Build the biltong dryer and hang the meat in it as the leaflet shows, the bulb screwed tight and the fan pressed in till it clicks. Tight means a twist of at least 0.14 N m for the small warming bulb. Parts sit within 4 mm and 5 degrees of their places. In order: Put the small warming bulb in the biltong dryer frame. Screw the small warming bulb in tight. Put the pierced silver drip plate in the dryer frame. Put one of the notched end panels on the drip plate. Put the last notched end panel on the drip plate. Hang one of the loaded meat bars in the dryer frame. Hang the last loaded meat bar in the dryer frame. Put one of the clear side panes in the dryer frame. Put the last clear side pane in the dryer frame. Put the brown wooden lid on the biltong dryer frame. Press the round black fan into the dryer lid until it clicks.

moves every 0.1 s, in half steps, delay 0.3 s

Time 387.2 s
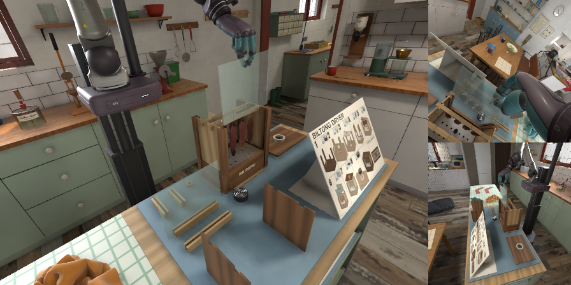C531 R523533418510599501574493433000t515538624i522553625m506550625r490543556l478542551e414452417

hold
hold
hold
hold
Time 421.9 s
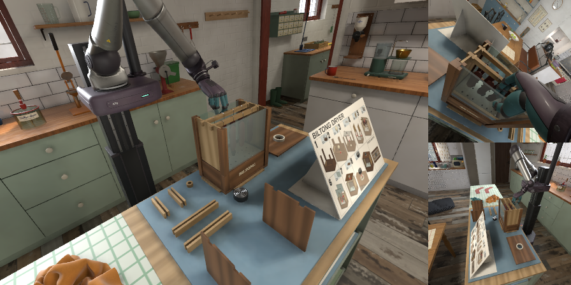C531 R501585447505600495569493428014t515532624i523562626m506560625r490540564l479539558e447474412

R498438502
R498442502m500499500
R498458500
R498474502
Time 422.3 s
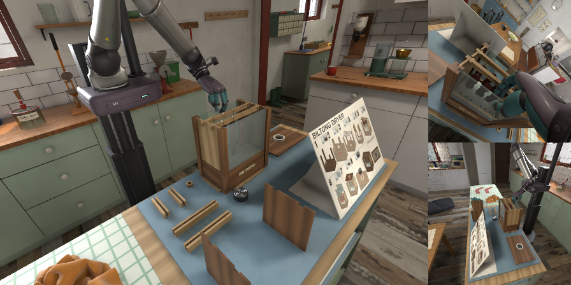C531 R501580447505600495569493428015t515532624i524561626m506562626r490540565l478539559e443470413

R496488501
hold
hold
hold
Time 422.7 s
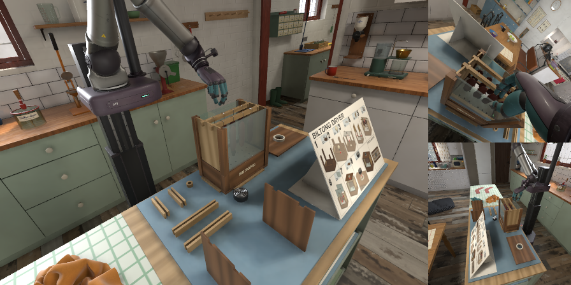C531 R501573447505600495569493428014t515532624i524561626m506561626r490540565l478539559e438466413

Rt500499501i500502501m500500499
Rt500490502i500513502m499493494
Rt500474502i497529502m499482476
Rt500463499i493537498m500485462
Rt501466497i494531496m501492463
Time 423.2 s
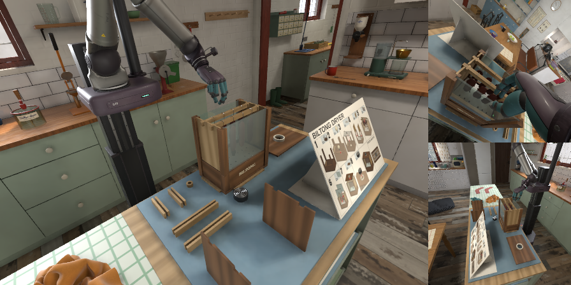C531 R501572447505600495569493428015t515531625i524562626m506561625r490540565l478539559e437465413

Ri494518496m501500474
Rt500490498m501500487
Rm500499494
Rm500499497
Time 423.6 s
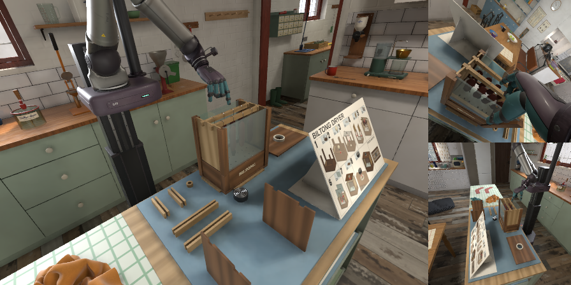C531 R501572447505600495569493428064t515493625i518602625m506544584r490540565l478539559e437465413

R504492503500500498500t500506501i500495501
R518484511503502496500
R542474526505504493500t500507501i500495501
R572472541510506490500t500505501
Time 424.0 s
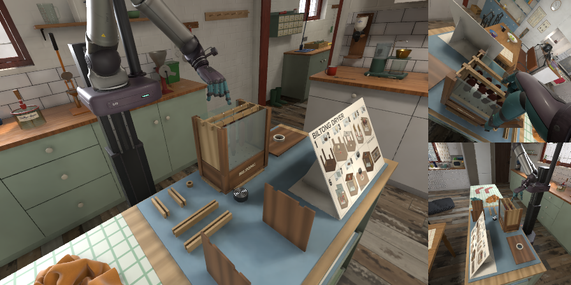C531 R501572447505600495569493428071t515488623i515604624m506543575r490540565l478539559e437465413

R596478555510506488500i500502499
R613488564513508486500t500502500e576546521
R620502567513508486500e587560527
R622516568515508484500e590568532
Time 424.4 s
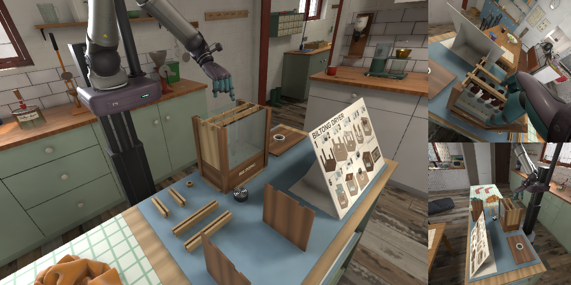C531 R508569451508600498568493427057t515496625i515594627m506543574r490540565l478539559e439466415

R622528568515508484500i500507498e591574540
R618540567513508484500t500510501i500497500m500500499r500501499l500500499e590580546
R617550565513508484500t500499500i500504498m500500501r500500501l500500501
R613562562513508484500t500498500i500504498r500500501
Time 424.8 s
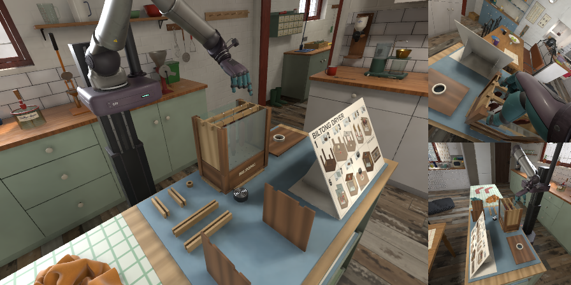C531 R528569462515599504564494423056t515497624i515593627m506543574r490540565l478539559e452474419

R608574559513508484500m500500501
R602586556513508484500
R594596553513508482500
R587606549515508482500
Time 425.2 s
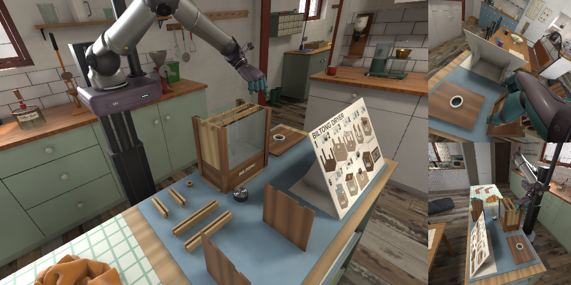C531 R547577473523597511560495420054t515498625i515592627m506543575r490540566l478539560e465486426

R576616541515508482500t500508501i499500500m500500499r500500499l501500499
R565624537515508482500t501525501i501483502m500500497r500500497l501500497
R554632530513508484500t502541497i502465499
R542638526513508484500t502539494i502463497m500500497r500500497l501500497
